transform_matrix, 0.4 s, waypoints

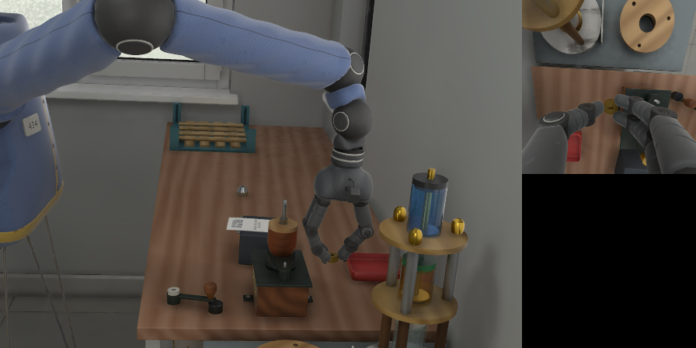R 835 -335 141, -4 -1 -100, -99 -11 4, 15, tips 0 -19 176, 15 18 178, -15 18 177. Base. Camera 703 -1702 737, -1 95 -31, 100 3 6
matrix: 0.110 -0.993 -0.043 0.835 -0.994 -0.110 -0.007 -0.335 0.003 0.043 -0.999 0.141; gripper: 0.015; thumb: 0.000 -0.019 0.176; index: 0.015 0.018 0.178; middle: -0.015 0.018 0.177
base: 0.000 0.000 0.000

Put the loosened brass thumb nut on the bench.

matrix: 0.111 -0.993 -0.031 0.882 -0.994 -0.110 -0.008 -0.285 0.004 0.032 -0.999 0.076; gripper: 0.000; thumb: 0.000 -0.014 0.174; index: 0.015 0.014 0.177; middle: -0.015 0.013 0.176
